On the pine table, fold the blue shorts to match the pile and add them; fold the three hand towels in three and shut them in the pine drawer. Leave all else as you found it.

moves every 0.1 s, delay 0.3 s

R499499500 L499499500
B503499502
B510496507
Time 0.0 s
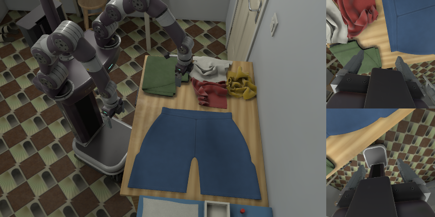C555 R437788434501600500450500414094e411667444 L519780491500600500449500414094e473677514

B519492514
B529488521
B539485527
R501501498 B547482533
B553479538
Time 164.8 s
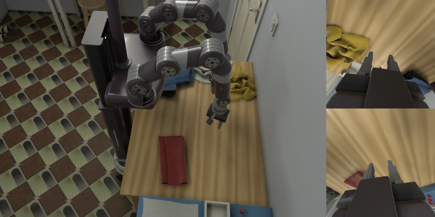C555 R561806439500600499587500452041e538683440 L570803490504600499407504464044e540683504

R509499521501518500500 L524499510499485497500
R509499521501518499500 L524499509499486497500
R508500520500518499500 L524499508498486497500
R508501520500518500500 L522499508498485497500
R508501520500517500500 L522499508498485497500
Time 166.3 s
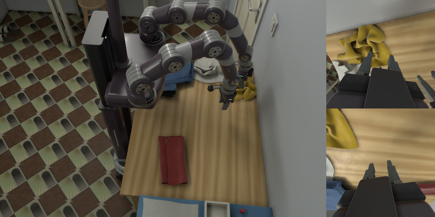C555 R575809469500600500513500401038e540691460 L605803502517599498457506410047e551695515

hold
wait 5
L498499499
R499500499
hold
hold
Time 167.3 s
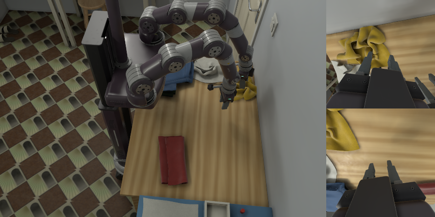C555 R575808469500600500511500401038e540691460 L606803501517599498457506410047e551695515

R500499504 L501497506501501500500
R502499508500499500500 L503495514501502500497
R505501513 L505493523501504499500
R506504517500499500500 L505493529501505499500
R507506519500498500500 L506493531501505500500
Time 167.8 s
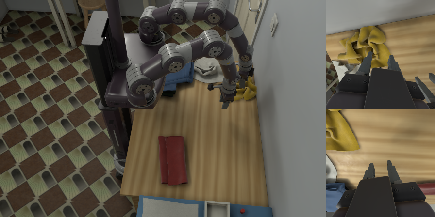C555 R576809471500600500512500401038e540692461 L606803504517599499456506410044e551695516

R508507520 L506493529501505500500
R507509519501499500500 L505495525501505500500
R506510519501499500500 L504497522502505500497
R507512520502499500500 L504498520501504500500
R507515520503500500500 L504498518501503500500
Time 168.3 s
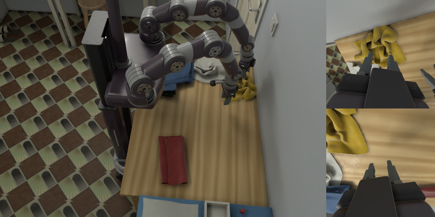C555 R580812481500600500514500401038e541698467 L610800519517598498448507415044e552693526

R507518520504500500500 L503499516
R507520519504500500500 L502499514501501499500
R506517516 L501499509
R503512511502500499500 L500499505500501500500
R501506505 L499498502
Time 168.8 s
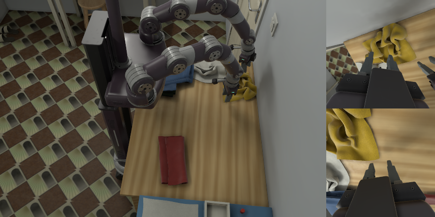C555 R584821491499600504515504401038e542711472 L612800528518598499444509418041e553693531

R500502501
L499499499
hold
hold
hold
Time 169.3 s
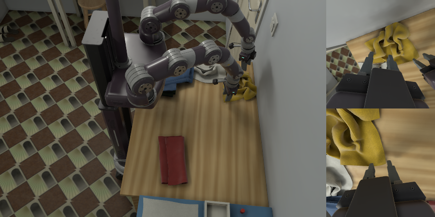C555 R585825494499600506515506401038e543716473 L612799530517598498443509418041e553694532

R500503500
R500507500
R501510500
R501510500
R501509500501500500500
R500508500
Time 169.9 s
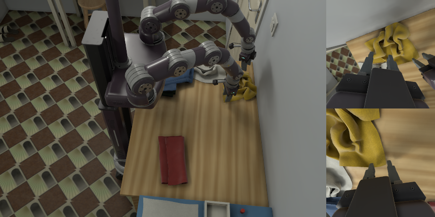C555 R586827495499600506515506401038e543719473 L613800530517598498443509418041e553694532

R500505500500500500500
hold
hold
hold
hold
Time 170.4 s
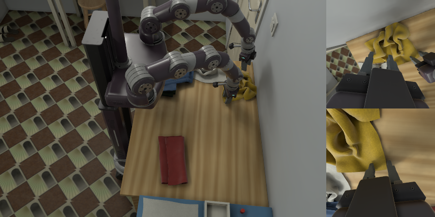C555 R586831495499600506515506401038e543723473 L613800530517598498443509418041e553694532

R499501499
R499502499
R499503500
R499503500
hold
R499503499
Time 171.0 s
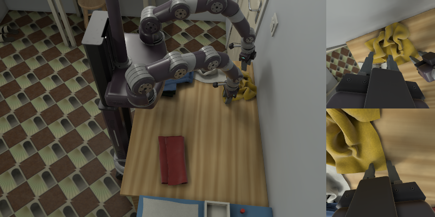C555 R586832495499600506515506401038e543724473 L613800530517598498443509418041e553694532

hold
hold
hold
R498502499500500500495
hold
R498502500501500500492
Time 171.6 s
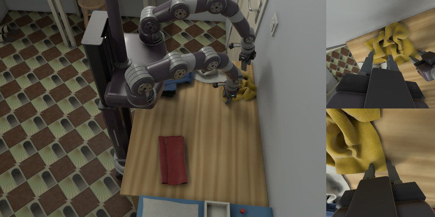C555 R586832495499600506515507401038e543725473 L612799530517598498443509418041e553694532

R498502500502500500500
R498502499502500501494
R498501499502500501500
R498502499503500500494
R498502500503500500500
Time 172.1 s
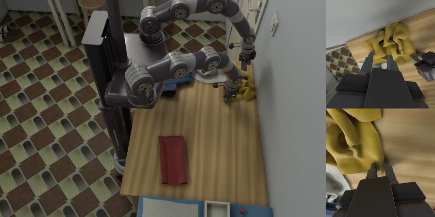C555 R587832496499600509515509402020e543725472 L612800530517598498443509418041e553694532

R498502499502500501493
R498502499501500501493
hold
hold
hold
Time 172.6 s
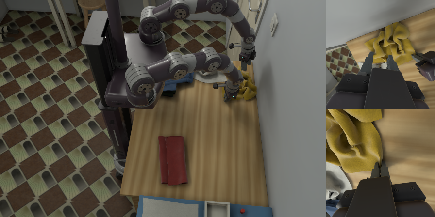C555 R587832496498599513515514402007e544724471 L612799530517598498443509418041e553694532

hold
hold
hold
hold
hold
hold
hold
hold
hold
hold
hold
hold
hold
hold
hold
hold
R498503499
hold
R498502499
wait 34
R495498497498500499500
R492494494496500499500
R489489491493500499500
R486485489491500499500
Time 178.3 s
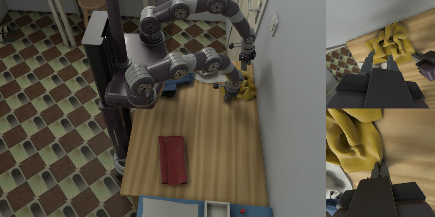C555 R587832496498599513515514402007e544723471 L613800530517598498443509418041e553694532

R483487488492499499500
R482492487495498499500
R481496487497496500500
R481497487499496500500
R480498487500495500500
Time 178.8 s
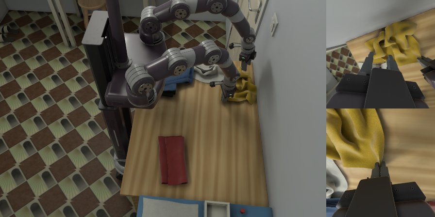C555 R580827491500600502516502401006e542713473 L612799530517598498443509418041e553694532

R479498487500495500500
R478498487499495500500
R477498487499496500500
R476499487500496501500
R477499488500495501500
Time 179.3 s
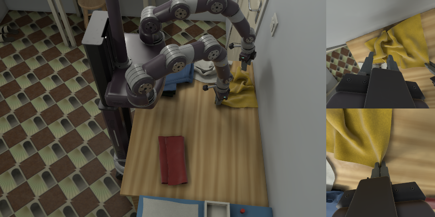C555 R570826484501600501524500403006e540706472 L613800530517598498443509418041e553694532

R480499490500496500500
R485499493500498500500
R492499496
hold
hold
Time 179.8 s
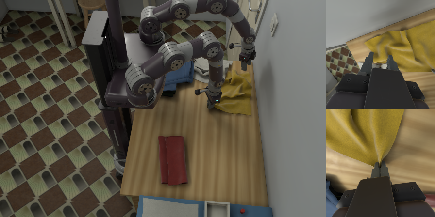C555 R559826479501600500531500405006e539702471 L613800530517598498443509418041e553694532

hold
hold
R499499499500499500500
hold
R499499500501500500500 L498499497
R499499500502500499500 L498499491500498500500
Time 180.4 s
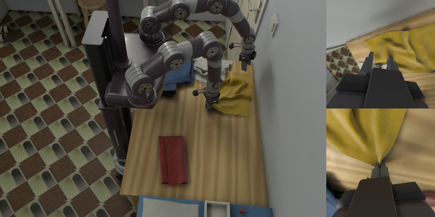C555 R558826478500600500531500405006e539702471 L613800530517598498443509418041e553694532

R499500500504500499500 L497500482500497499500
R498500499507500498500 L497501472499495499500
R500499498508500496500 L496503465499493499500
R500499498509500496500 L496504463499493499500
R499499499509499496500 L496506463498493499500
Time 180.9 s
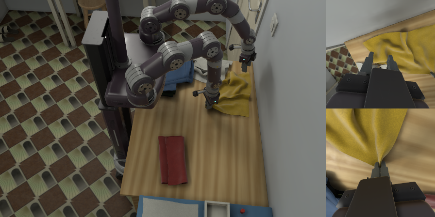C555 R558826479501600504531504405006e539702468 L612800525518598499445509417041e553694528

R498499499509499496500 L497507465498493499500
R498500499509500497500 L497508466498493499497
R498500499510500497500e484510482 L497509466498493499500e499507488
R498500500509500497500 L498510467498494499500
R498499500507500497500 L498510468499494499500
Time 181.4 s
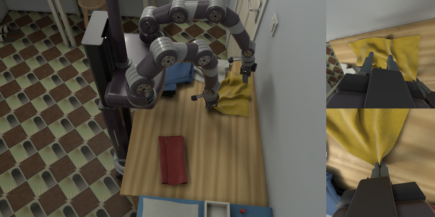C555 R558826478508598520533516407006e528706458 L611803506520598499457507410041e552698517

R498499500506500497500 L498512469499494499500
R499499500504500498500 L499513469499494499500
R499500500503500499500 L499516470500495499500
L500518470500495499500
R499499500502500499500 L502520471500495499500
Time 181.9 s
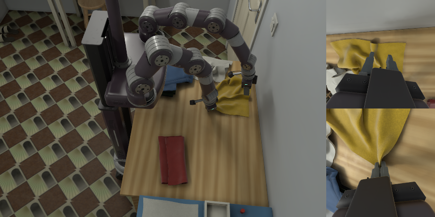C555 R558826478513594532534526410006e522709453 L610809489521598499468506405038e552706506

R499499500503500499500 L502522472500495499500
R499499500503500499500 L501521475499496499500
L501516481499497499500
Re503501500 L501510488
L500505495500499500500
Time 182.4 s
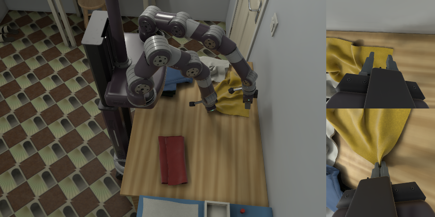C555 R558826478515592536534530411006e520711451 L611820474521598502478507403038e549724497

hold
hold
hold
hold
hold
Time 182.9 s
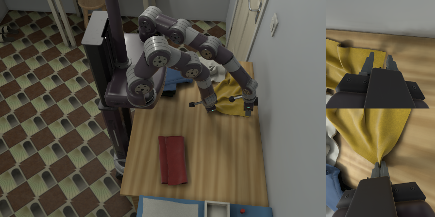C555 R558826478515592537534530411006e520711451 L612824469521598502480507402038e548730496

hold
L499499501
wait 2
L499498501
hold
L499499501
L498504501
L498507501
L497509501499500499500
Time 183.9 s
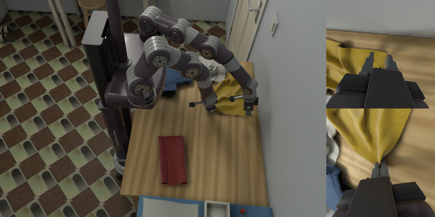C555 R558826478515592537534530411006e520711451 L612824469521598502480507402038e549730496

L497509501
L497509501
L497508501
L498505501
hold
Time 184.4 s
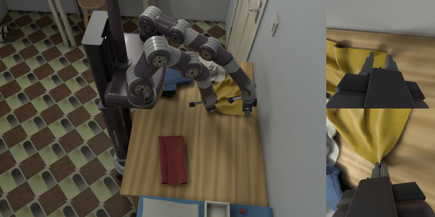C555 R558826478515592537534530411006e520711451 L611829470522598502480506402038e548734496

hold
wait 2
L499500500
hold
L499501501
L499501501
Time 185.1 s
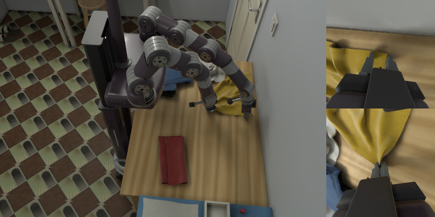C555 R558826478515592537534530411006e520711451 L611831470522598501480506402038e548736497

L499501501
L499502501
hold
hold
hold
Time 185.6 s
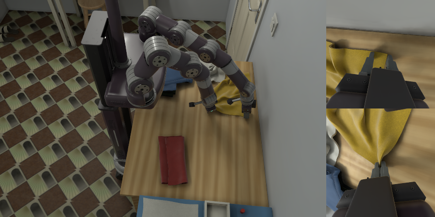C555 R558826478515592537534530411006e520711451 L611831470522598501480506402038e548737497

L499502501500500500494
L499501501501500500500
L499501501502500500494
L499502501502500499500
L499502502502500499494
L499501502503500499500
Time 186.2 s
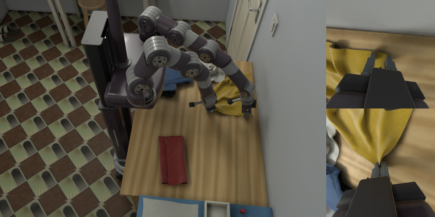C555 R558826478515592537534530411006e520711451 L611831470522598502480506402026e547738497

L498502502504500500494
L498502502504500500500
L498502502504500499493
L499501502502500499493
hold
